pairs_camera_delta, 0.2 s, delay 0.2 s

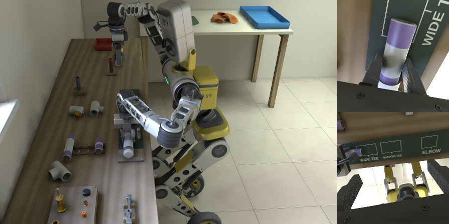R -225 -248 1586, -3 86 52, -20 -51 84, 110. L -177 120 1563, -1 86 51, 99 -4 10, 32. Base. Camera 953, 2 -85 -52

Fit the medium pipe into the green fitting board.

R: position x=+0 y=+0 z=+0 | L: position x=+0 y=+1 z=-1 rotation rx=+0.0 ry=+0.0 rz=+0.0 grip=+16 | base forward=+0 left=+0 turn_left=+0.0
